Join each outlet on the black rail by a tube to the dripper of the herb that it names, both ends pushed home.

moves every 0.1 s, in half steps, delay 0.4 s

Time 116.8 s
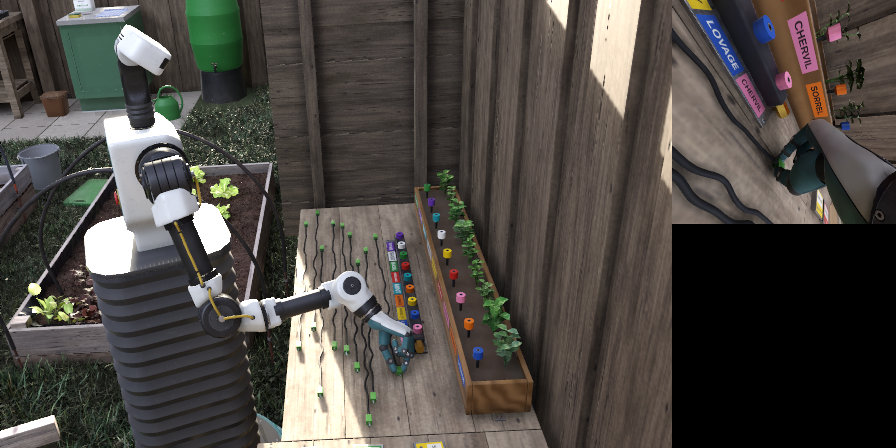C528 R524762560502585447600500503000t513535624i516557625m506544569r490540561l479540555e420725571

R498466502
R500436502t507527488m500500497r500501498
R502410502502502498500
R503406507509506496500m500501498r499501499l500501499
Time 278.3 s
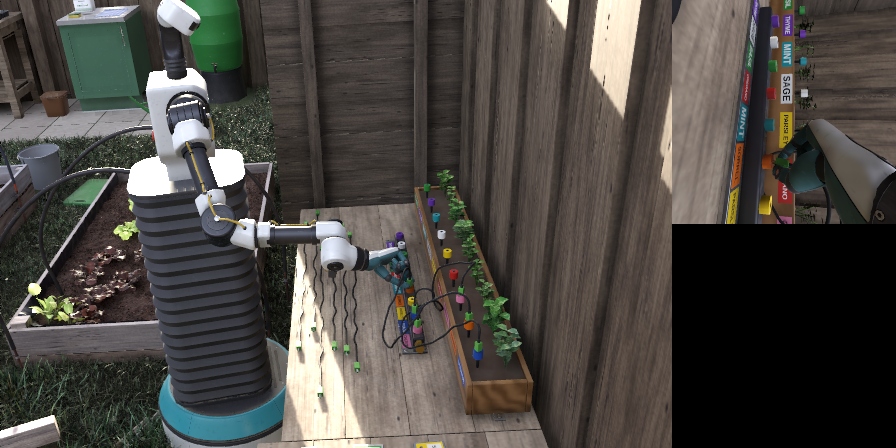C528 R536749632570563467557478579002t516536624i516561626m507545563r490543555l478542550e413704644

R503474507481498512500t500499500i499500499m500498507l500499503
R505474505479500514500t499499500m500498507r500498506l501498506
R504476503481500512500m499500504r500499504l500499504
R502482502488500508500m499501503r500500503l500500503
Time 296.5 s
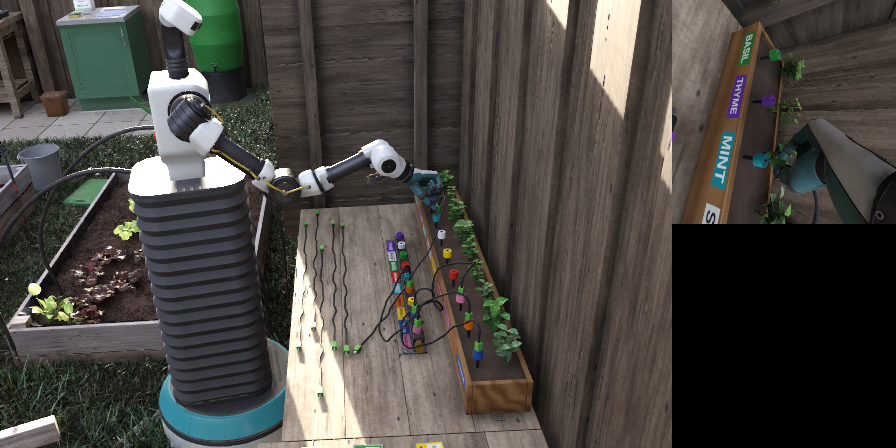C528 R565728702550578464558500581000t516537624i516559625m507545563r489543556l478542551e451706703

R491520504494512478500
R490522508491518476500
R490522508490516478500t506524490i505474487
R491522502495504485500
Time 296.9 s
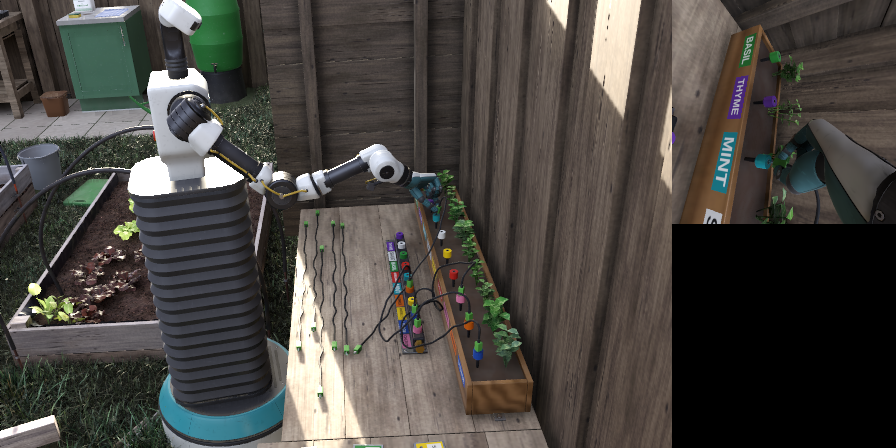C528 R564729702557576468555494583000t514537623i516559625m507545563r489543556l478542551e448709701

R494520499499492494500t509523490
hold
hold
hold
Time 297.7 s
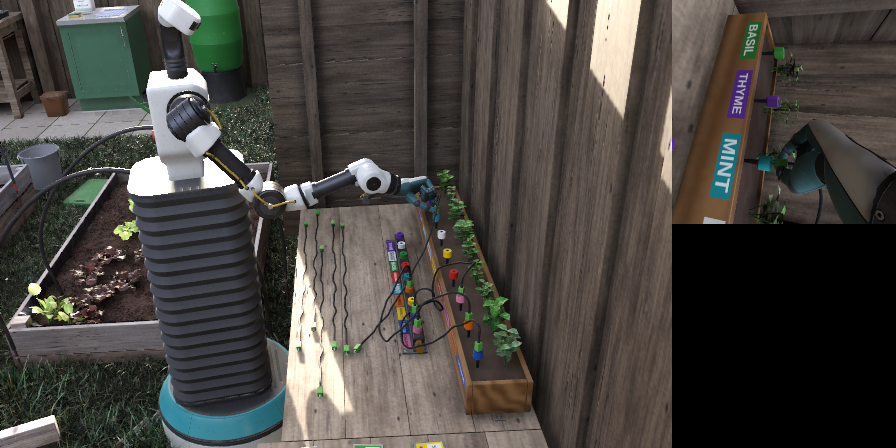C528 R563731703568562462558485580000t511538623i516559625m507545563r489543556l478542551e440716703

hold
hold
hold
Rt512524490
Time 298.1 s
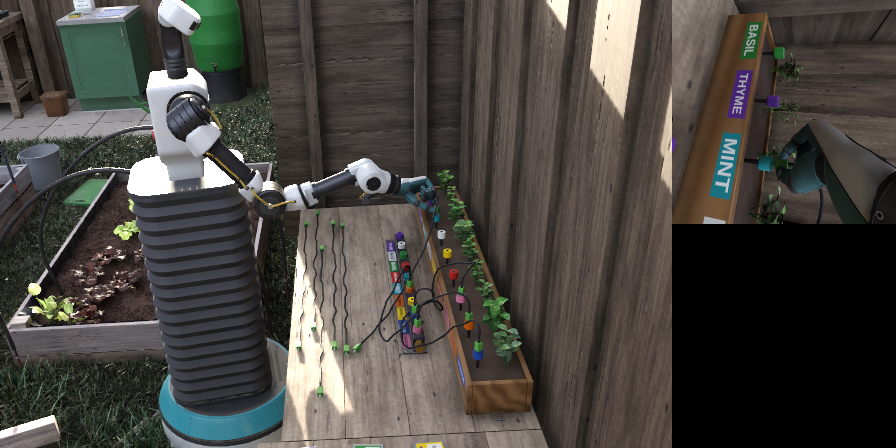C528 R563731703568562462558486580000t512538623i516559625m507545563r489543556l478542551e440716703

hold
hold
R498508500t508516494i503483493
R498502502t502504499i501496499
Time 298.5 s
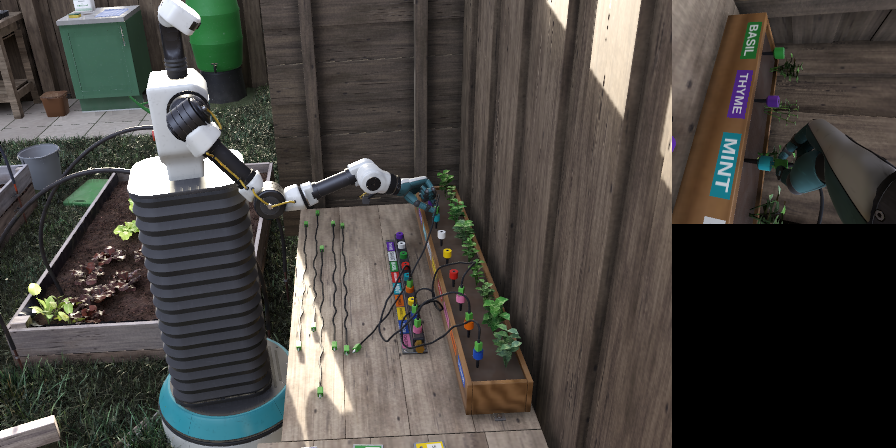C528 R563731703568562462558486580000t512538623i516559625m507545563r489543556l478542551e440716703

R500500502t499499500i500501500
Rt499497500i500503500
R500494502497498504500
R501484504495498505500
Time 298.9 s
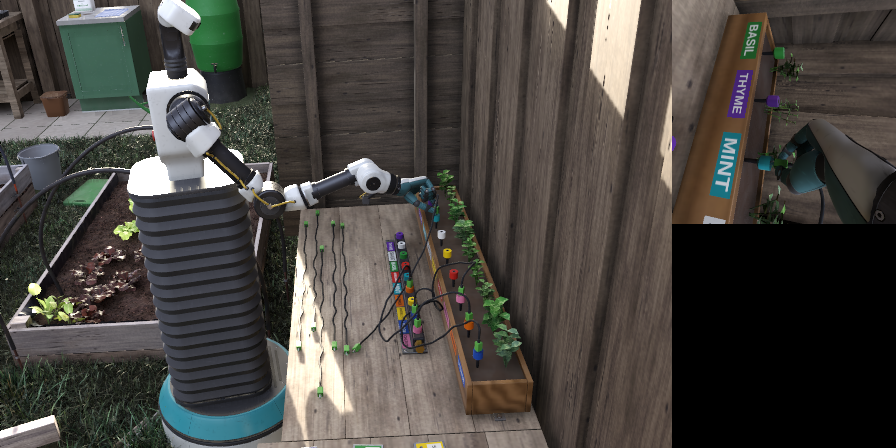C528 R563730702568562462558486580000t513537623i516559625m507545563r489543556l478542551e440716703

R504474503491500506500i499499500
R503474505488500510500i500499500
R505474505488500510500
R504480503490500508500
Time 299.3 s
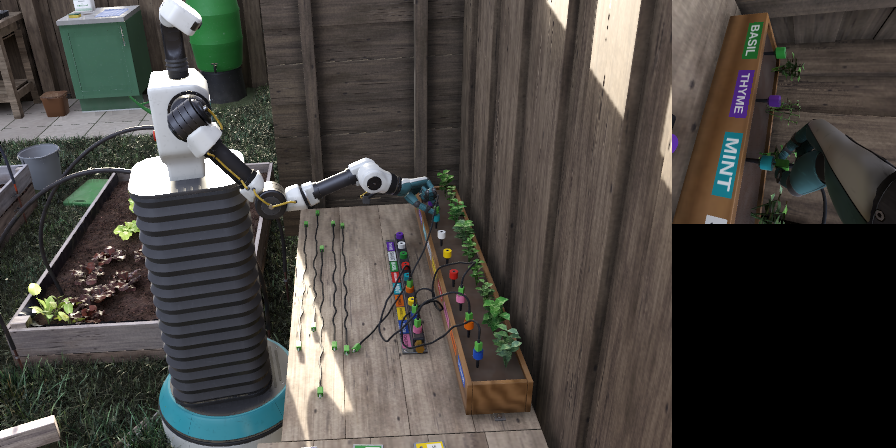C528 R563730702567563461558488581005t512534623i516562625m507545563r489543556l478542551e441715703

R500486500t501499500m500500502r500499501l500499501
hold
Rt501498500i499500500m500499505r500500502l501498502
R498496502t502498500i500501500m500500504r500499506l501498503
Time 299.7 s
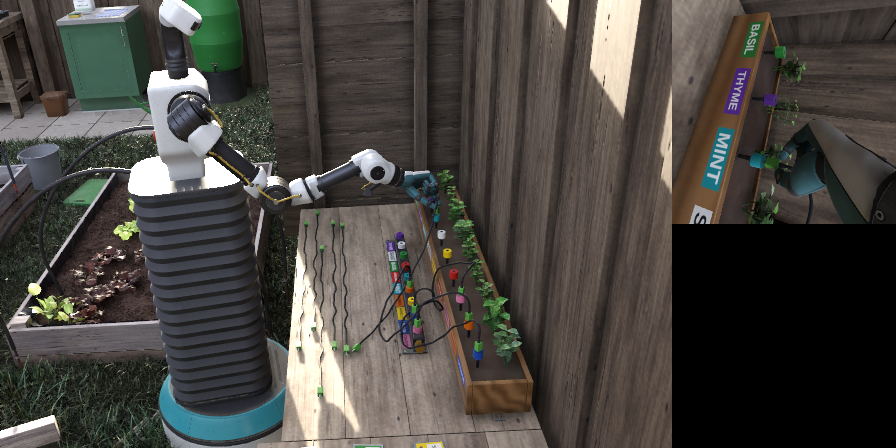C528 R564726703563564456558498581005t512533623i516562625m507545563r489543556l478542551e445712706

Rt502498501i500501500m499499507l501499505
Rt502499501r500499507
R498496502t501503501i500496501m500499505l501500505
R496496497t501505500i500496500m500500503
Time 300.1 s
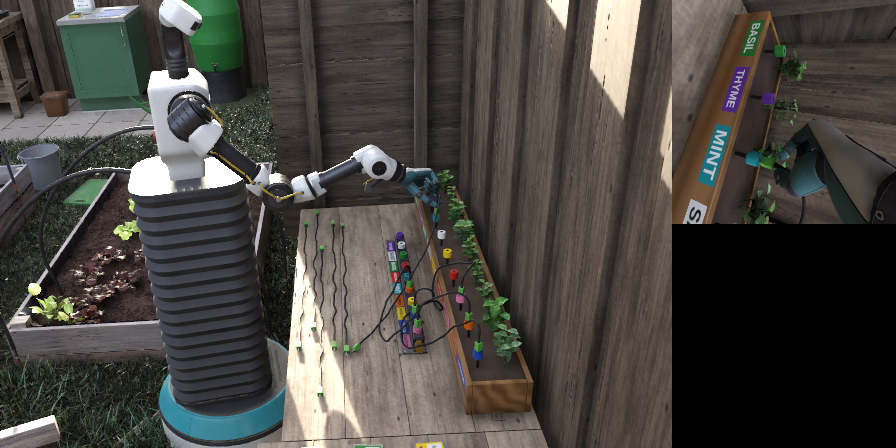C528 R565725702562564455558500581006t513532623i515562625m507544567r490542558l478540553e446711706

R497496495t500506500i500494500
Rt500505500i501494500
Rt500505500i501495500
R498498502t500503500i501494500
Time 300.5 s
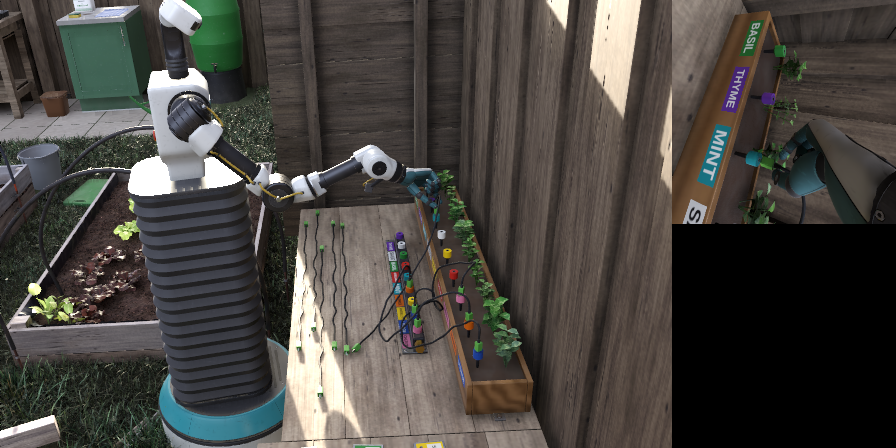C528 R565725703562564455558500581005t515532625i516561626m506543573r490541566l479539559e446711706

Rt501506498i501493498
R497500504t501514495i502485494m500500497r500500497l500500498
R495504503t502522492i504478491
R493510505t502523491i504477490m500500497r500500497l501500497
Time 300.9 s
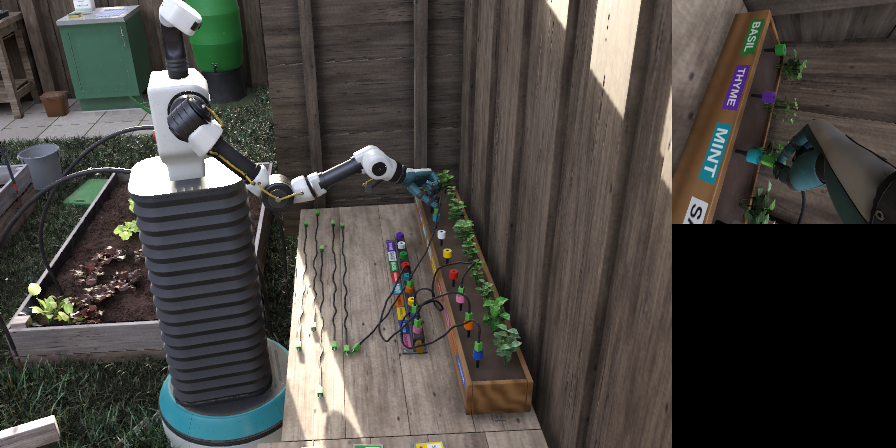C528 R565725702562564455558500581000t515537625i516556626m506544574r490541566l479539560e446711705

R493512505m500500497r500500497
Rm500500497l501501498
Rm500500497r500500497l500500498
Rm500500497l500500498
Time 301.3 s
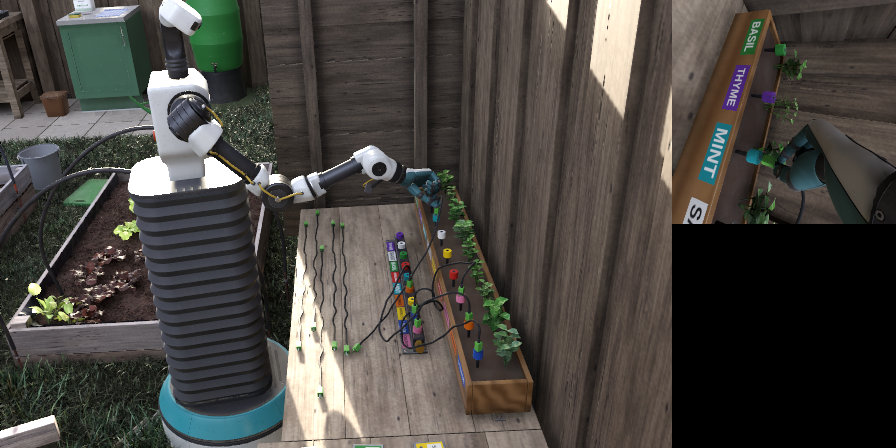C528 R564725702563564455558499581000t515538625i516554626m506544572r490541564l479539558e445712706

Rm500500497r500501497l500500498
R496512499
R495518497m500500497r500501497l500501498
R493528496
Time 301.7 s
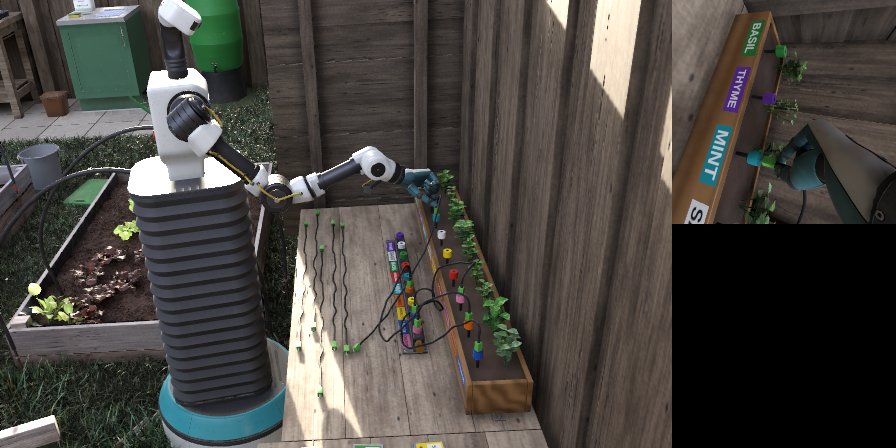C528 R564726702563563455558499581000t513539624i517554626m506544568r490541560l479540555e445712706

R491536496
R491542496m500501499r500501499l500501499
R491546494
R493546494
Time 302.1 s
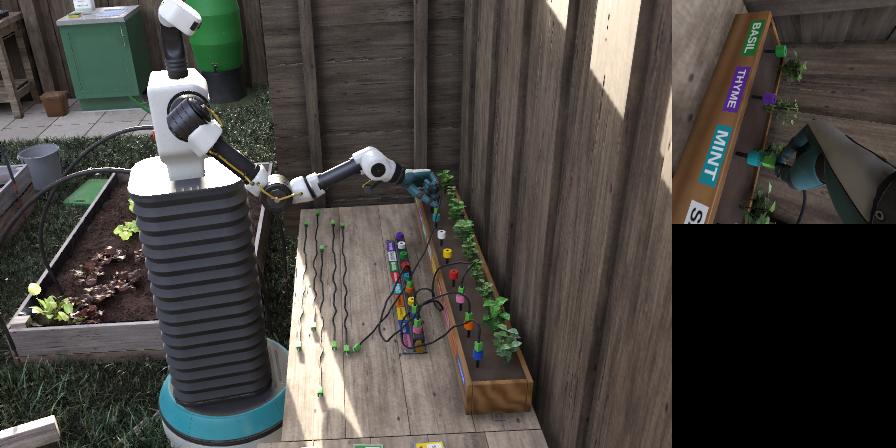C528 R564726702564563456558498581000t513539624i517554626m506544564r490542557l478540552e445712706

R495542493
hold
hold
hold
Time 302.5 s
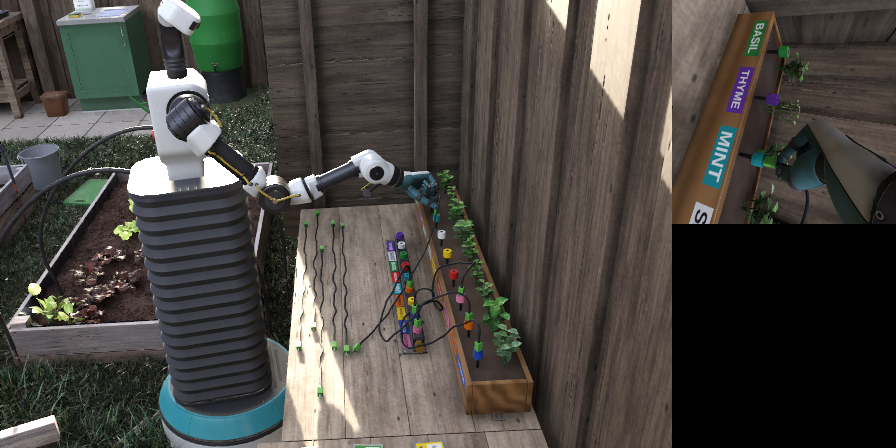C528 R563727702565562456558497581000t512539624i516555626m506545563r490542556l478542551e443713705

hold
hold
hold
hold
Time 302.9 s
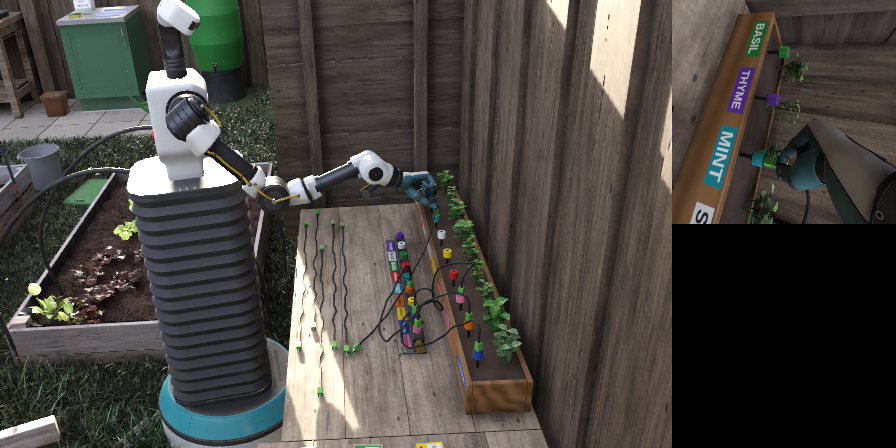C528 R563727702565562456558497581000t512539624i516555626m506545563r490542556l478542551e443713705

hold
R499526496
R502512498
R504502499
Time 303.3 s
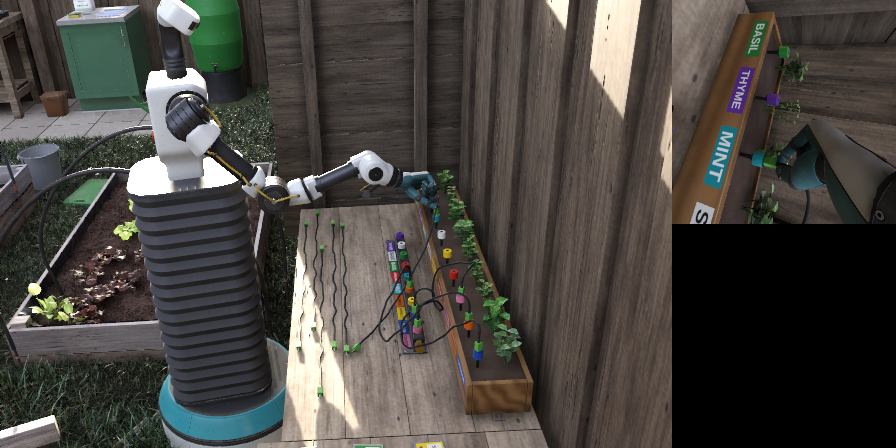C528 R563727702565562456558497581000t512539624i516555626m506545563r490542556l478542551e443713705

R504494501
R504486501
R502482500
R502482500
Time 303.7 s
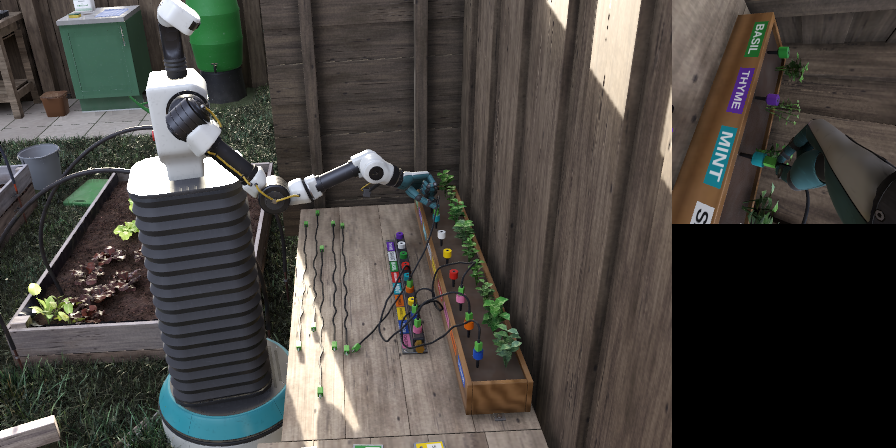C528 R564727702564563456558498581000t512539624i517555626m506545563r490542556l478542551e444713706

hold
hold
R498490502i503478490r500501500
R498494502t502514495i501485494m500499502r500500502l500499501
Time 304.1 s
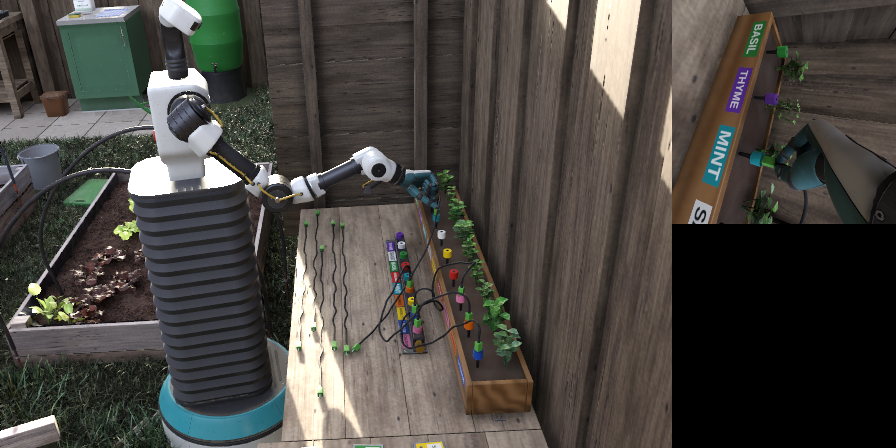C528 R564727702562565456558500581000t514539624i518554626m506545563r490542556l478542551e445712706

R496494501t502501498i500500498m500500506r500499504l501497503
R493492503t502492500i499510499m500499509r500499506l501498507
R479488514t502491500i499511500m500500505r500499504
R459484530i498510500m500500502l500500504
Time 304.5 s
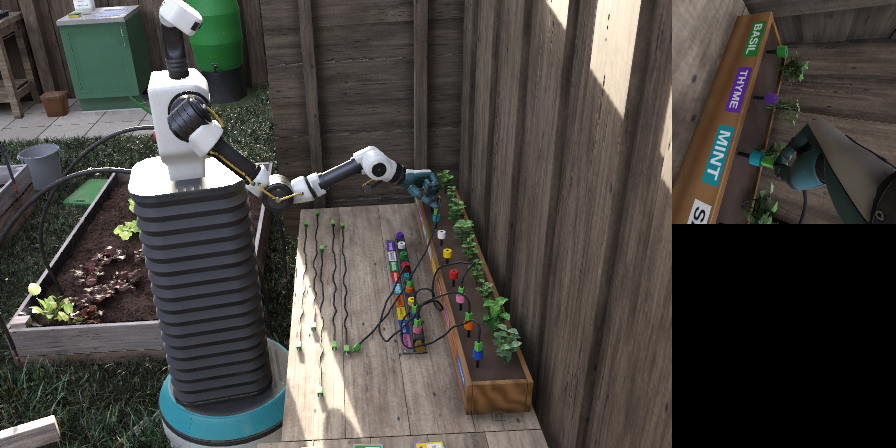C528 R564727702562565456558500581000t513538624i516554626m506545564r490543557l478541551e445712706

R438470542t500496500i499504500m500500502r500500502
R425450546t500499500m500499503l500500501
R425432525500506502500m500500502r500500502
R431424496502512502500m500500501
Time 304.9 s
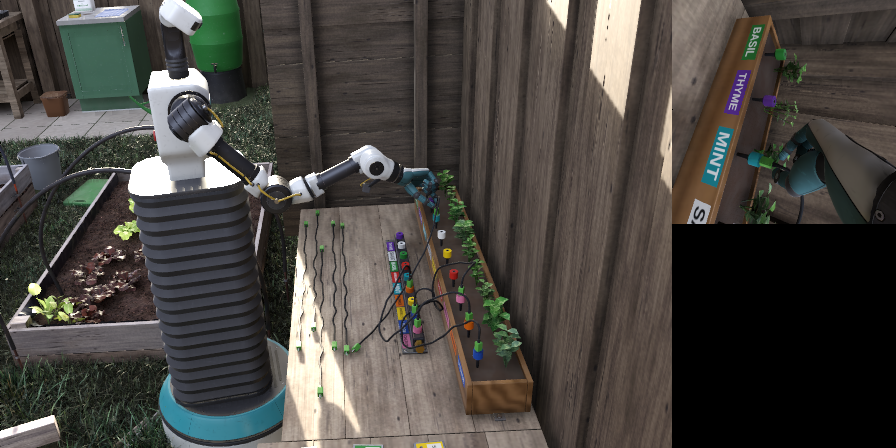C528 R560725705563564455558500581010t515529624i515564625m506544571r490541562l479539558e442714708

R442444453505522503500r500499501
R452472417508532502500r500499501
R460492396508536502500r500499501
R463498392508538502500
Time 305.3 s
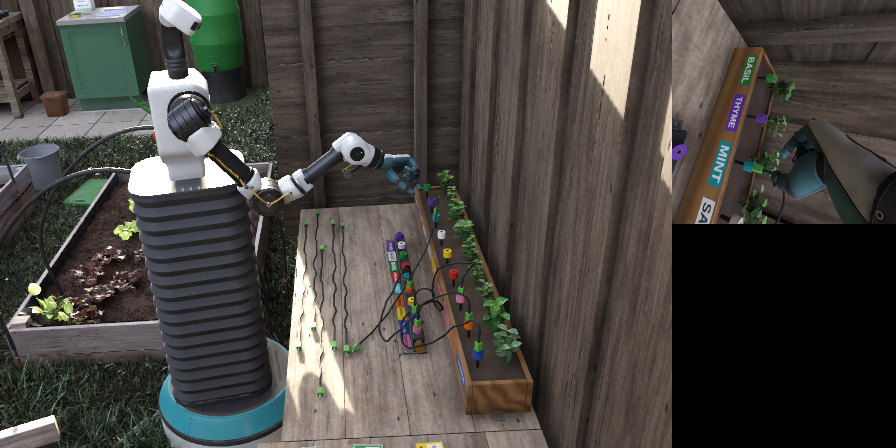C528 R546713709561564454561499579011t515528624i515565625m506544574r490541565l478539559e436718714

R462498396508538502500
R462500396508538502500
R462502396508538502500
R464506397508536502500
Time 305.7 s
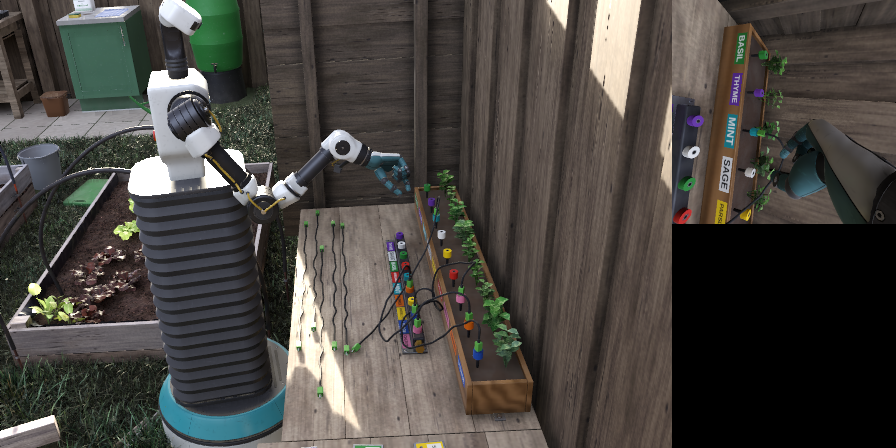C528 R537710690548568445578496563011t515528624i515565625m506544574r490540566l478539559e433721701

R465510395508536502500
R463514394507536504500
R464518397507536504500
R464520397508536502500
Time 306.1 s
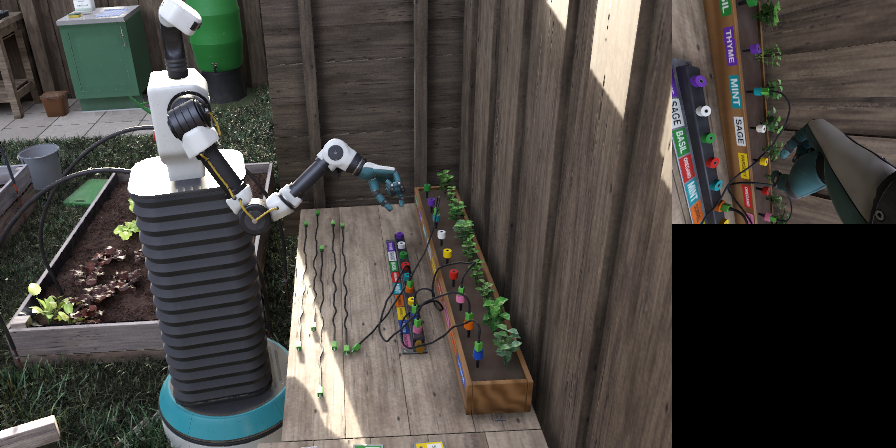C528 R530711668532572439591494540011t515528624i515565625m506544574r490540566l478539559e429721683

R466524399508536502500
R466528397506536501500
R466532399506536501500
R466534399508536502500
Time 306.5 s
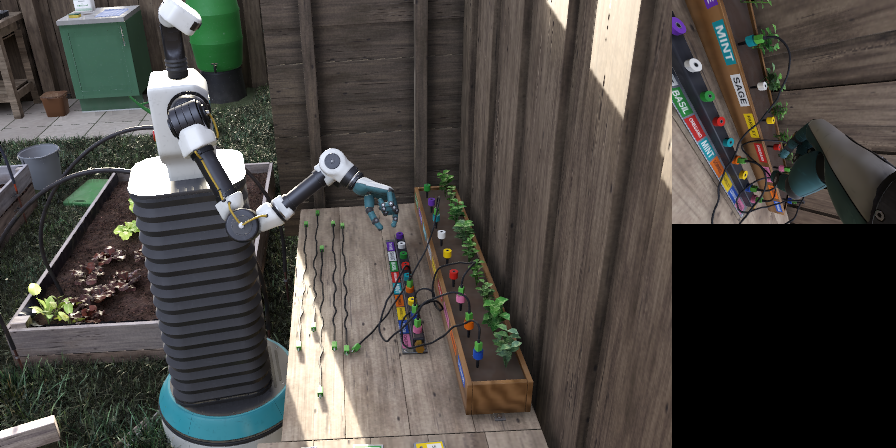C528 R522716646515576437599494516011t515528624i515565625m506544574r490540566l478539559e422716664

R466536399508536502500
R467538401508534502500
R467540401506534501500
R467542401506534501500
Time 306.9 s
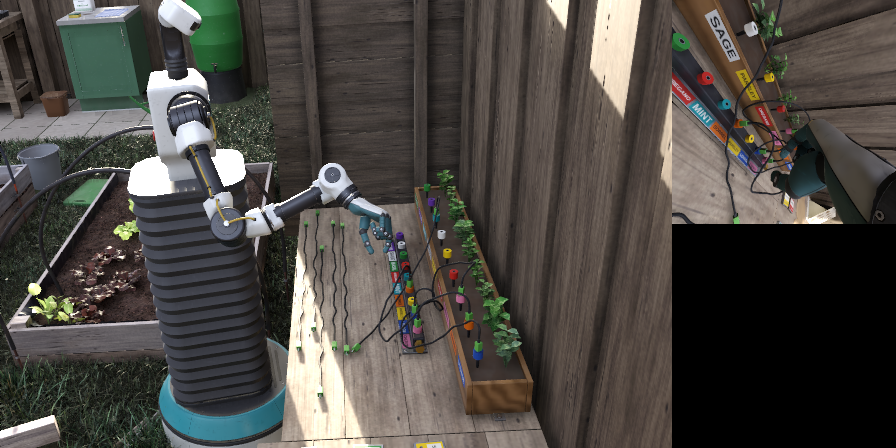C528 R515723624498580440599495490011t515528624i515565625m506544574r490540566l478539559e416708649

R467542401506534501500
R467544403506532501500
R469556414506526501500
R471568431504520501500
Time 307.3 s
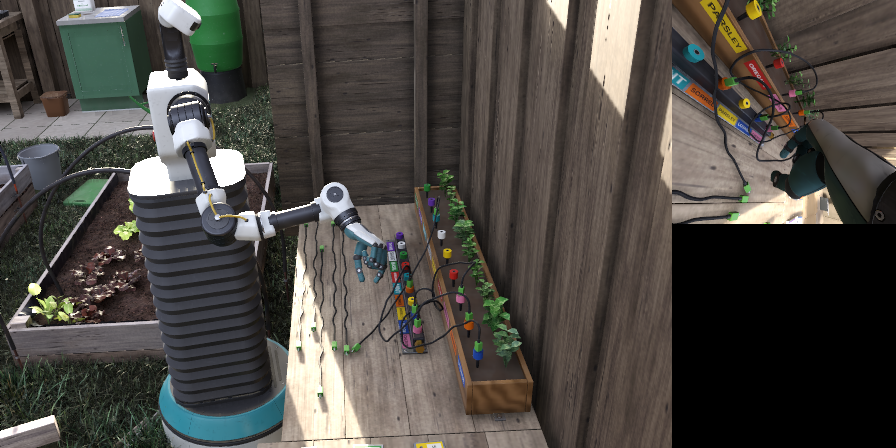C528 R508732604483583446594497466011t515528624i515565625m506544574r490540566l478539559e414702642

R478566457502510500500
R486550477
R493526494
R496508501
